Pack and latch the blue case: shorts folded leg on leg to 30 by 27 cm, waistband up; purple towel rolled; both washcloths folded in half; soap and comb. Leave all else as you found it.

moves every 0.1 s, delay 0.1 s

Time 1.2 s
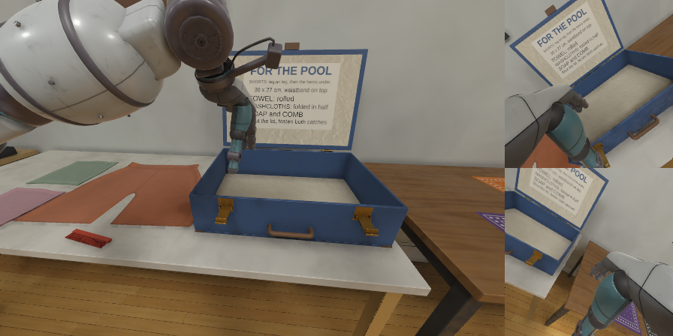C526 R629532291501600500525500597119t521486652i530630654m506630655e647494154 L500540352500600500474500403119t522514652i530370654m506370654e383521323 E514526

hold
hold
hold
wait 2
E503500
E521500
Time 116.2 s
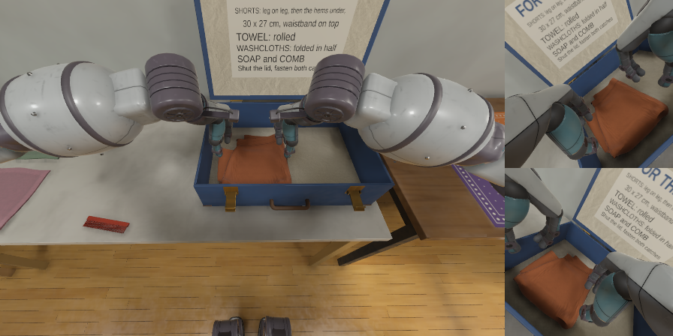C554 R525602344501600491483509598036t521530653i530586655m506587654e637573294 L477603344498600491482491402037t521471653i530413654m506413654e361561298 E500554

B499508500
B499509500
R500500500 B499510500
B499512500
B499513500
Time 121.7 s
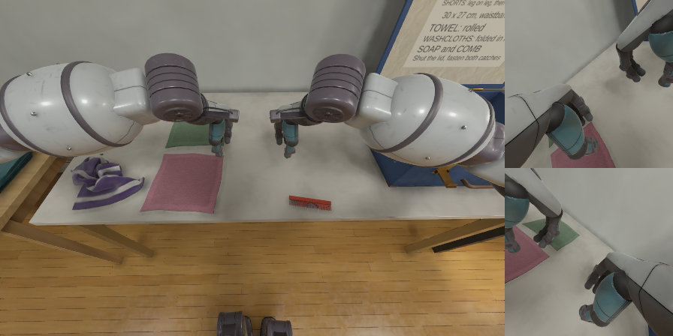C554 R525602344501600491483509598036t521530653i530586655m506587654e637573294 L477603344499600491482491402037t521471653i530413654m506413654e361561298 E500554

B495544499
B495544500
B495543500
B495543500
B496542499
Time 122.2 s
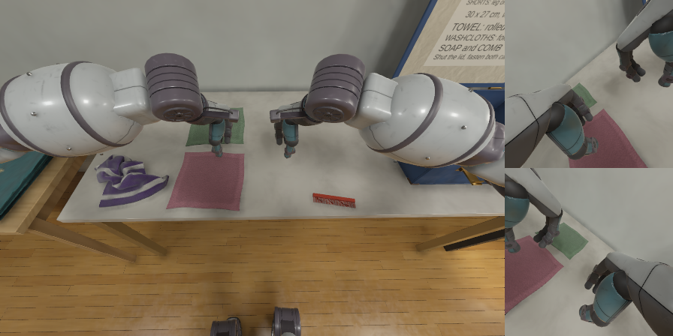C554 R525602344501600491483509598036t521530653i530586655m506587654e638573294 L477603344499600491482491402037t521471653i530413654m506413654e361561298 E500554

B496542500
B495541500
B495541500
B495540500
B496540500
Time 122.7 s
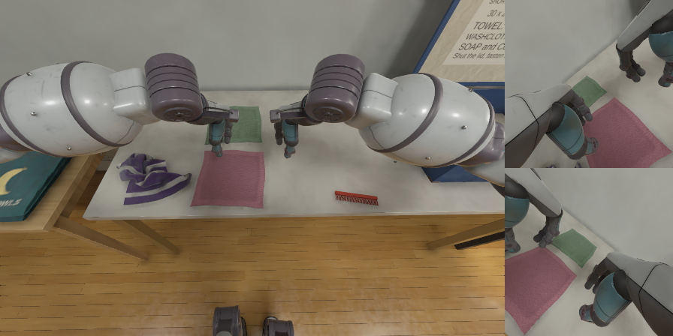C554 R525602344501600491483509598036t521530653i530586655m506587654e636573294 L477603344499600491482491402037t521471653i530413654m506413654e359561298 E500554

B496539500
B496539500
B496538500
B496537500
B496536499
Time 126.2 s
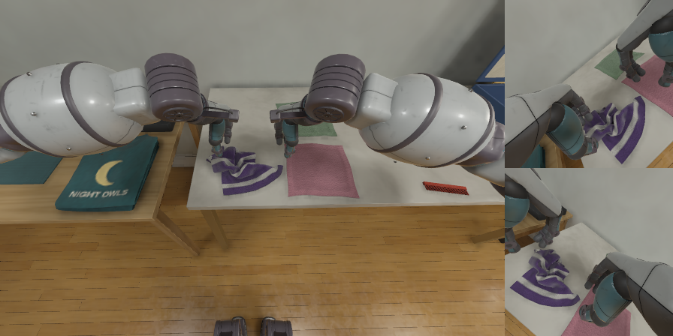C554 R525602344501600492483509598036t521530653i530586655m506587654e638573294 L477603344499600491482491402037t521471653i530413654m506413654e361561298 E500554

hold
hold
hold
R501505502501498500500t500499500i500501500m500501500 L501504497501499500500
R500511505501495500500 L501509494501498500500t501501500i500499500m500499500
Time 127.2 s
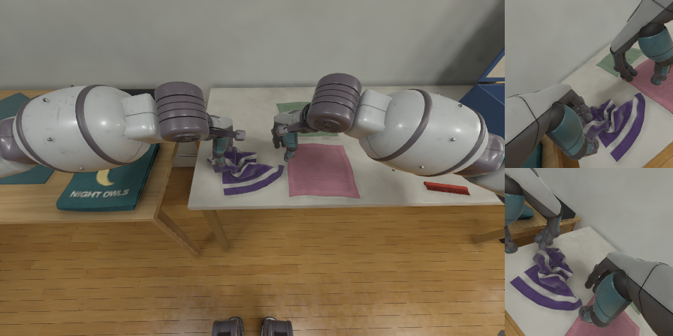C554 R525613348501600495467505594041t521528653i530588655m506589654e641578287 L478613339499600496488495401041t521473653i530411654m505411654e362569297 E500554

R501535509504485502500 L503534491504495499500t500502500i500498500m500498500e504520495
R501536508504486502500t500498500i500502500m500502500 L502535493504495499500e504520494
R501537507504486502500m500501500 L502537495504495500500t500502500e505523494
R500536505504487502500t500498500i500501500m500501500 L501538497503495500500i500499500m500499500e505522494
R500536504503490502500m500501500 L501539498503496500500e505522493
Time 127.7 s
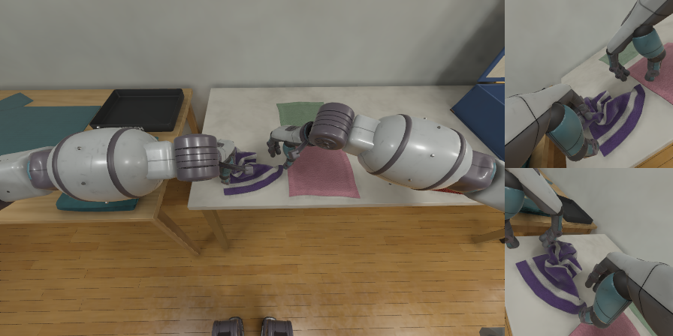C554 R525629353499600501446499584045t521526653i530591655m506591654e644581281 L480628336500600502496502400045t521475653i530409654m505409655e364578295 E500554

R499535503502494502500 L500537500e503519492
R498530503501498501500 L500534502e502515493
R497525501 L499528503e501511494
R497518500 L500521502e501508496
R500509501 L500511501
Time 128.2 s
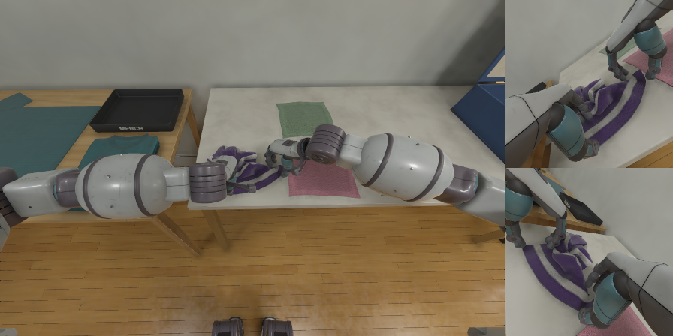C554 R525645354497600503438496579047t521524653i530591655m506592654e644587278 L480646336500600504500504400046t521475653i530409655m505408655e365586291 E500554

hold
hold
hold
hold
R500507498 L500507499
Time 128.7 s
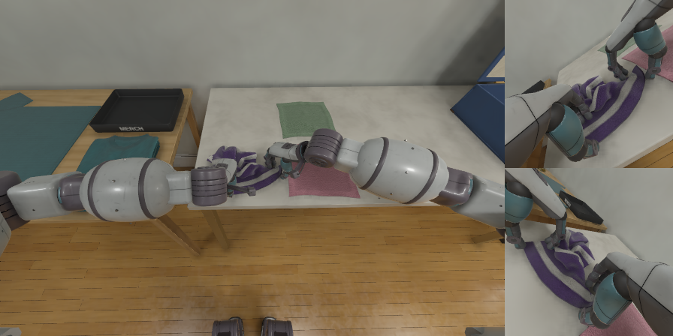C554 R525647355497600503439496579047t521524653i530591655m506592654e643588278 L480649336500600505500505400046t521475653i530409655m505408655e365587290 E500554

R501512496 L500513498
R501511496 L500512498
hold
hold
Rt501500500i500499500 Lt501502501m501500500
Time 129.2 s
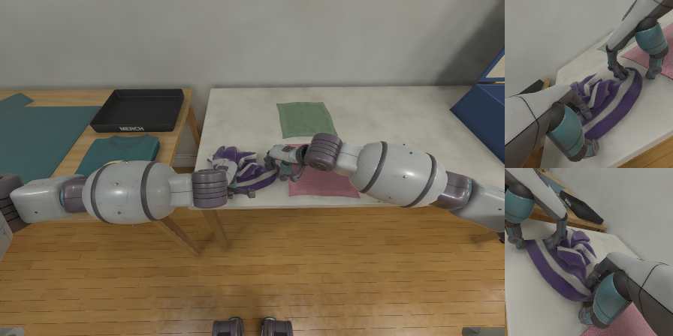C554 R525649354497600504439495579047t521524653i530593655m506592654e643589277 L480651336500600504500504400046t521475653i530408655m505408655e365589290 E500554

hold
Rt501500500 L500505500
Rt501502500i500497500m500498500 Lt501501500
Rt501504500 L500504501t501494499i500504499m500502499
R500504500t501512498i500492499m500496499e499497503 Lt502485498i500510499m500505499
R500503501t502523495i500485497m500493498 L500503502t503474494i500517497m500509498
Rt502522495i500484497m500492498 L500502503t504467490i500521495m500512497
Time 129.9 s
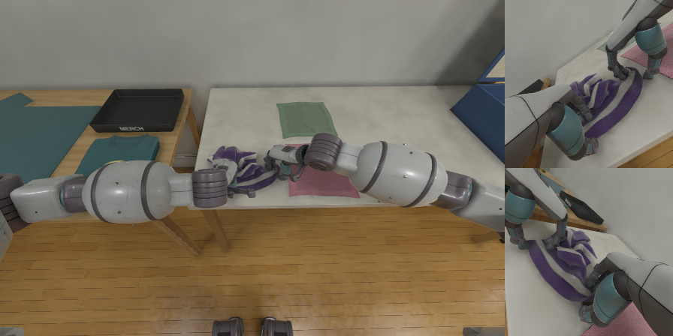C554 R524649354497600504439495579037t522532652i530590654m506589654e643589277 L480652336500600504500504400034t522467652i530415654m506411654e365589290 E500554

R500503501t502521494i500484496m500491498 L500501503t502477492i500517495m500511497
Rt501515495i500486497m500492498 Lt500490497i500510497m500508499
R499501501t500507498i500492498m500494499 L500500502t499498501i500505500m500503501
R499501501t499502500i500495500 L500500502t499501502i500504500
Rt499500501i500497500m500498501 L500501503t499503502i500503500m500501501
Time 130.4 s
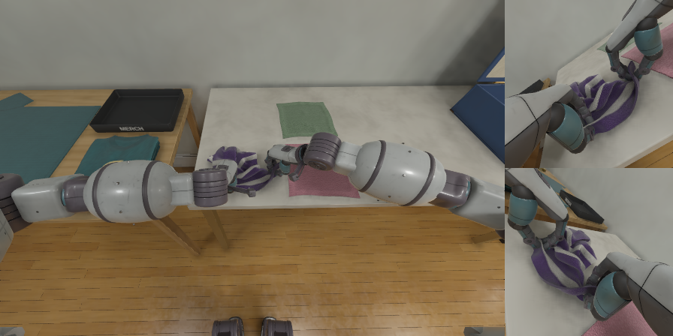C554 R524650354497600504439495579002t524553647i530574651m506577651e643588278 L480652337500600505500505400003t524448648i530426652m506423652e366589290 E500554

R500502501t499499501 L500501503t499504502i500501500m500501501
R499502501t499497502i500499500m500499501 Lt499505502i500499501m500500501
R499502502t499499502i500498501 L500501502i500499501
L500502503
R499502502t500507498i500495499m500496499 L499502503t500499500i500502499m500501500
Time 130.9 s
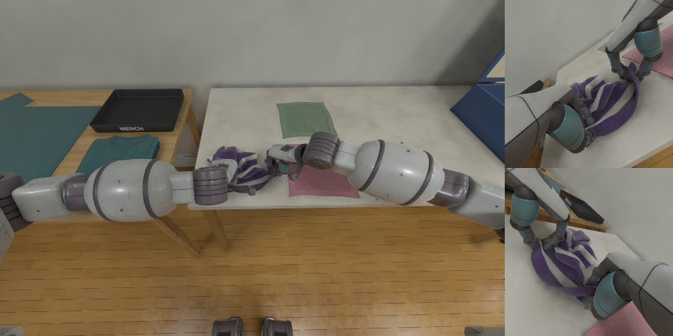C554 R524650355497600504439495579003t523550650i530571652m506575653e643588278 L480652338500600505500505400007t522453650i530427653m506424653e366589290 E500554

Rt500507498i500496499m500496500 L499502503t500493498i500505498m500503499
R499502502t501511496i500493498m500495499 L499502503t501485495i499510497m500505499
L500502503t502480492i499513495m500507498
R499502502t502519493i499488496m501494498 L500501503t503476490i499516494m500508498
Rt502520492i499487495 L500501503t503475489i500517493m500507497
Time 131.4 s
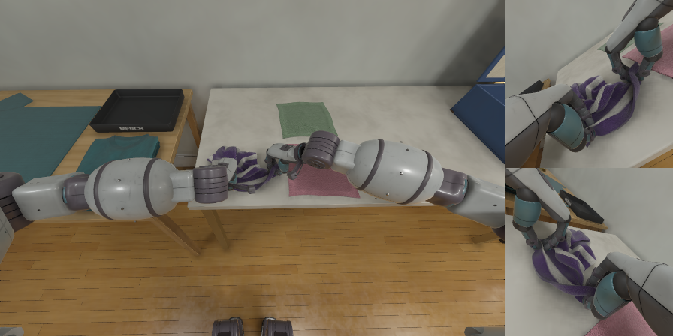C554 R523649355497600504439495579000t523550650i530570653m506571652e642589279 L480652340500600505500505400001t522450650i529429652m506429652e366589291 E500554

R499503502t503525489i499483493m501493497 L500501503t503474489i500518493m500507498
R499503502t503526488i500482493m500492497 L500502503t503473488i500520492m500507497
Rt503527488i500481493 L500502503
R499503502i500481492m500492497 L500501503t503472488i500521492m501508497
Rt503528487i499480492m500492497 L500501503
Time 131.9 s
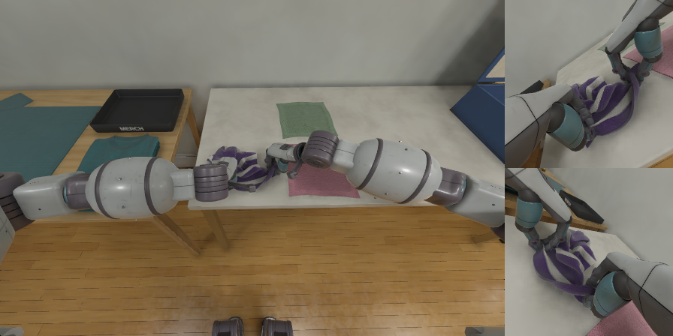C554 R523649356497600504439495579000t523551651i530570653m506569652e642589279 L480652341500600505500505400000t522450650i529429653m506430652e366589291 E500554

Rt503529487m501491497 Lt503472487i499522491
R499503501 L500502502t503471487i498522491m500509497
Ri500479491 Lm500509496
Rt503530486m500491496 Lt505471486i501523490
Lt505470486m501509496
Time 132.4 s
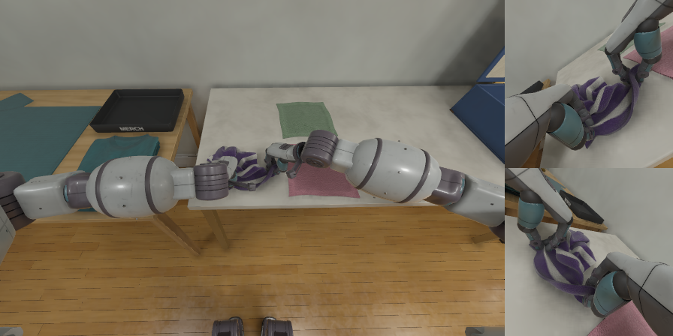C554 R523649357497600504439495579000t524551651i532570653m507568653e641589279 L480651341500600505500505400000t521450651i527429654m506432653e366589291 E500554

hold
hold
Rm501491496 Li499523490m500509496
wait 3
R500499500500501500500 L500498501t504469486
R500493500500502500500 L500492501e498493503
R500486500500503500500 L499485503500501500500i498523490e497489504
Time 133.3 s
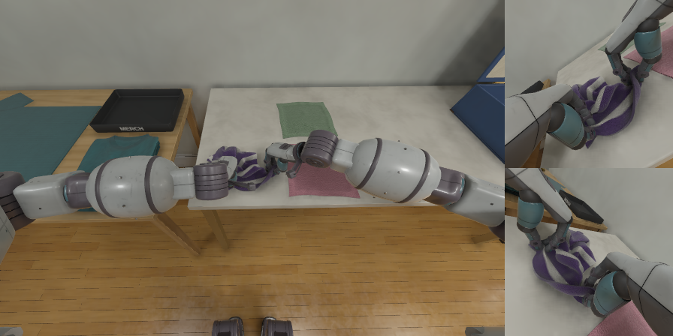C554 R523649356497600504439495579000t523551651i534569653m506567653e642589279 L480651341500600505500505400000t522450651i531429654m506432653e366588291 E500554

R500479501500505500500t503530486 L499479504500502500500i498524490m500510495e495487504
R499475501500506500500 L498476504500503500500t504469485e495486503
R499473502500506500500 L497473505500503500500e494485503
R499473503500506500500i495480491 L496472507501503500500e494484503
R499474503500507500500 L496474508e494485502
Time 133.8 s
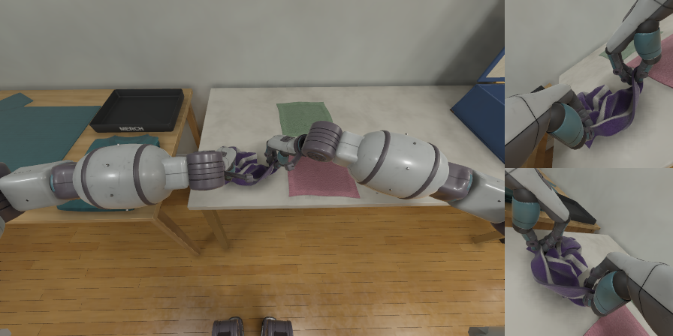C554 R523639357497600504446495584000t523553651i534568653m506567653e642587281 L479641343500600505496505400000t519450652i525429654m505432653e364582293 E500554

R498474503501507500500 L496474509501502500500i504525490e494485501
R497475504502506500500i499479491 L495474510501502500500e494485500
R497477504502505501500 L493476511502502500500t506468485i503525489e493485500
R497477506502505501500m501491496 L492476513502502500500i500525489m501510496
R496477506502506500500 L492477514502502500500
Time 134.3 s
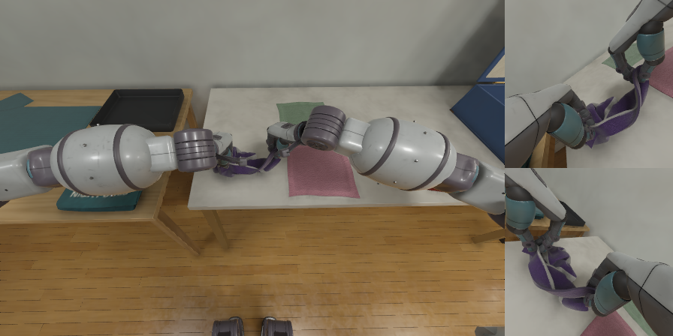C554 R522626359497600507455492589000t520553651i528569653m506567653e640584284 L477628348501600507493507401000t521450652i528429655m505433653e361575293 E500554

R495477507502506500500 L492476515502502499500
R494477508502506501500 L491476515502502499500t505467485
R495478507501505501500 L491477515502502500500
R495477507502505500500e492493513 L492476514502502500500m501510495e494484498
R496476507502506500500e492492513 L493476513502502500500i500526488e493484498
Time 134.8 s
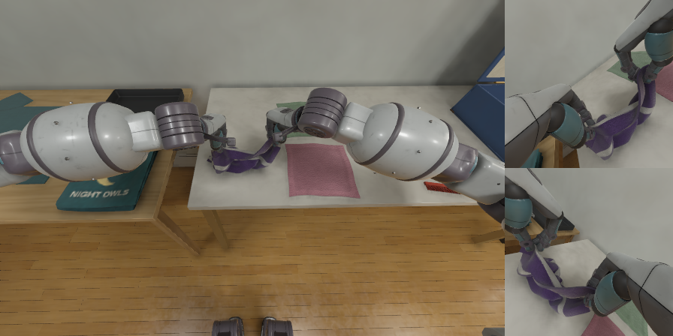C554 R520614362496599510465489593000t520552651i528568653m506567653e637583289 L472616355501599511489511401000t521450652i529429655m505433653e357568292 E500554

R496476506502506500500e492493512 L493475512502502500500e493485499
R496476505502505501500m500490496e493495511 L494476511502502499500e495488498
R497475504502504501500e494493511 L494474510502502499500t504467484i498526489e496488498
R497474504502503500500t506530486 L495474508502501500500e496488499
R498474504502503500500i501478491 L496474507502501500500e497488500
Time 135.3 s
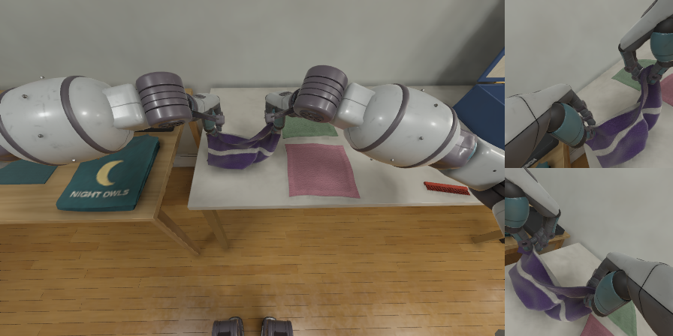C554 R518602365496599514473485595000t520552651i528569654m505567653e633580295 L469603362502599514486514402000t522449652i531430655m505433653e354560291 E500554

R498473504502503500500i501478490 L496473508502501500500m501511495e497487500
R498474503501503500500t506531485 L496474507502501500500
R497472503501503500500 L496472507502501500500
R498473503502503500500 L496473506502501499500t504466484
R499472503502502500500 L496472506
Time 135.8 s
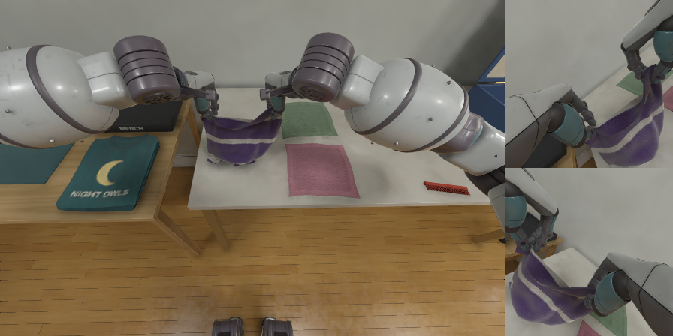C554 R516589367496598517478483596000t519552651i526568654m505567653e630575301 L467590365503598517484518403000t522449652i533432655m505434654e353555291 E500554

R499474503502502500500i503478490 L498474505502501500500
R498476503501502500500 L499476504e499488502
R499482502501502500500 L499482503e498489501
R499486501 L498486502501500500500
R500493500 L499493501
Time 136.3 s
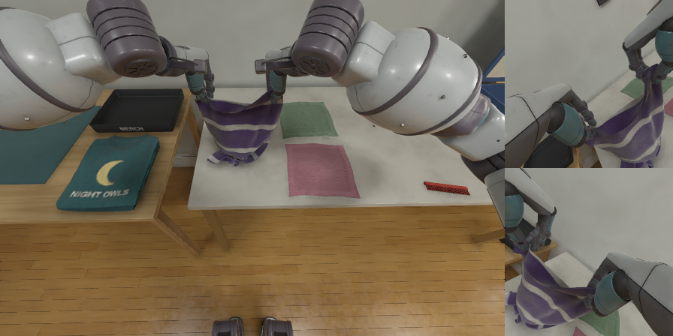C554 R516576368497598520482480596000t519552651i526568654m505567653e627570305 L466577368503598520483520404000t522449652i533431655m505434654e353549292 E500554

hold
hold
hold
R500500500500501501500
hold
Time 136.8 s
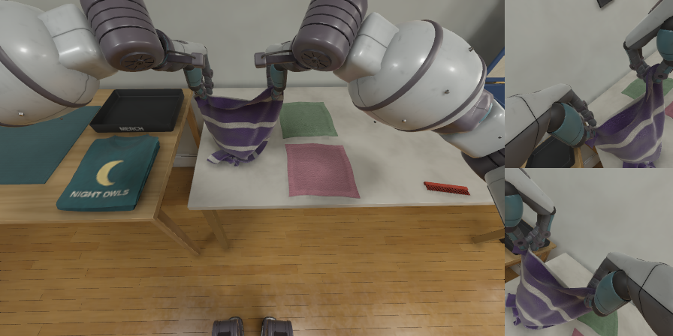C554 R516574368497598520482480596000t519552651i526568654m505567653e627569306 L466575368503598521483521404000t522449652i533431655m505434654e352548292 E500554

hold
hold
hold
hold
hold
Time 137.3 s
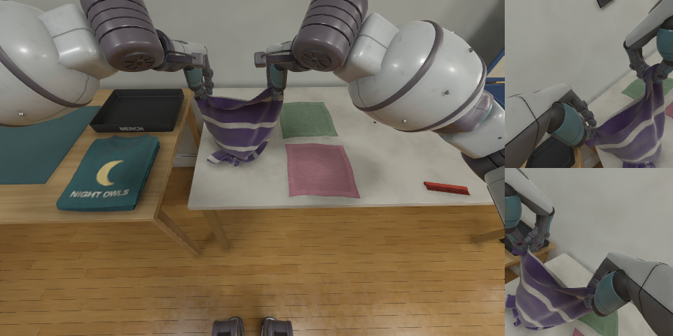C554 R516574368496598520483479596000t519552651i526568654m505567653e627570306 L466575368503598521483521404000t522449652i533431655m505434654e353548292 E500554

hold
hold
hold
R500496500501500500500 L500496500
R500492501 L500491500501500499500
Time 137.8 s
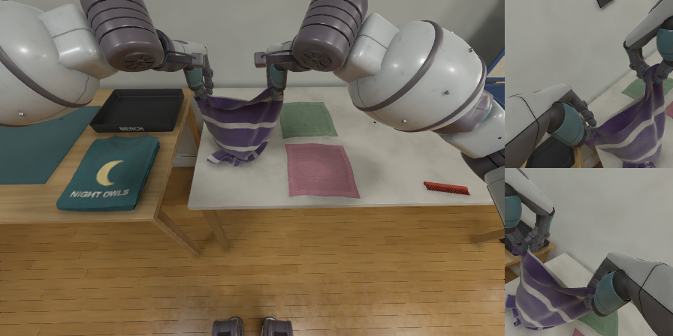C554 R516574368496598520483479596000t519552651i526568654m505567653e627570306 L466575368503598521483521404000t522449652i533431655m505434654e353548292 E500554

R501486501502500500500e502491502 L501485500502500499500
R501482501503500500500 L501482500503500499500
R501477500504500501500 L501478501504500500500i496525488
R501476501504500501500 L500476501504500500500
R502474502504500501500 L500474501504500499500
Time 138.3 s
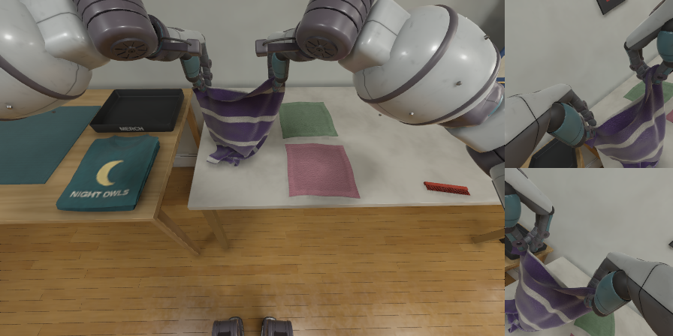C554 R516567369496597524483475595000t519552651i526568654m505567653e627566307 L466568369504597524483525405000t522449652i532431655m505434654e353546292 E500554

R502475502503500500500 L500474501503500499500e500489501
R501475501503500500500 L500475501503500499500e500488501
R501475501504500501500 L501474501504500500500
R501475501504500501500e500487503 L501475501504500500500
R502475501504500501500e501486502 L501474501504500499500
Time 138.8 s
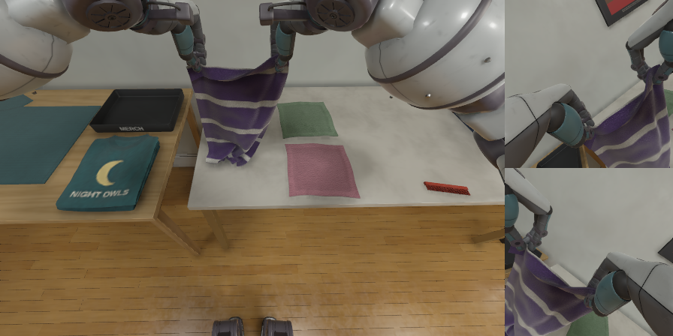C554 R517554370495595530484469594000t519552651i526568654m505567653e627561309 L466555369505595530484531406000t519449652i528430655m505434654e353541292 E500554

R502474501504500501500m502490495 L500475501504500499500
R501476501504500501500 L500475501504500499500
R501475502504500500500 L500475501504500500500
R501475502504500500500 L500475501504500499500
R501475502504500501500 L501475501504500499500
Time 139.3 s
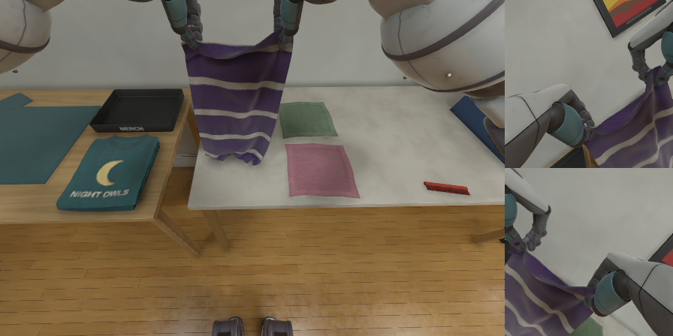C554 R517541370494593537484463591000t519552651i526568654m506567653e626555310 L466542370506593537484537409000t519449652i528430655m505434654e353537294 E500554

R501475501504500501500 L501475501504500499500e501489501
R502475501504500501500 L501474501504500500500
R502475501504500501500 L500475501504500500500
R501477501504500501500e499488502 L500477501503500499500
R501480501503500500500e500487502 L500480501503500499500
